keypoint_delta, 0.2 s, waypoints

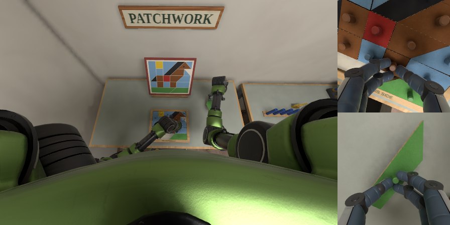R 357 822 443, -12 99 -4, -96 -12 -26, 1, tips 0 -9 145, 12 13 147, -12 5 145. L 29 840 180, -11 99 -3, 95 12 28, 4, tips 0 11 145, 12 -13 147, -12 -6 145. Base. Head -2 69. Camera 1674, 0 93 36, 100 0 0

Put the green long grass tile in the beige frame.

R478479486496499498506500497t500502500i500496498m500500500 L500499500507502502491500497t500505500i500497499m500496500 B500500500
